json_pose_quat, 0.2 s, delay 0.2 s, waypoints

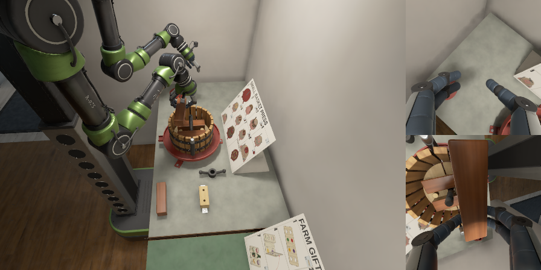R 309 86 280, -22 16 -96, -97 10 24, 36, tips 0 -27 144, 12 26 146, -12 27 146. L 390 440 241, 35 25 -90, 58 -81 0, 45, tips 0 31 145, 12 -30 147, -12 -30 146. Base. Camera 342 -641 950, 6 63 -78, 100 -8 1
{"right": {"position": [0.309, 0.086, 0.280], "rotation": [0.031, 0.658, -0.740, -0.135], "gripper": 0.036, "thumb": [0.000, -0.027, 0.144], "index": [0.012, 0.026, 0.146], "middle": [-0.012, 0.027, 0.146]}, "left": {"position": [0.390, 0.440, 0.241], "rotation": [0.068, -0.930, -0.297, -0.208], "gripper": 0.045, "thumb": [0.000, 0.031, 0.145], "index": [0.012, -0.030, 0.147], "middle": [-0.012, -0.030, 0.146]}, "base": [0.000, 0.000, 0.000]}

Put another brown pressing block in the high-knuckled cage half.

{"right": {"position": [0.310, 0.100, 0.241], "rotation": [0.039, 0.701, -0.699, -0.136], "gripper": 0.022, "thumb": [0.000, 0.005, 0.130], "index": [0.012, -0.001, 0.136], "middle": [-0.012, -0.001, 0.136]}, "left": {"position": [0.389, 0.440, 0.241], "gripper": 0.044, "thumb": [0.000, 0.030, 0.145], "index": [0.012, -0.030, 0.146]}, "base": [0.001, 0.000, 0.000]}
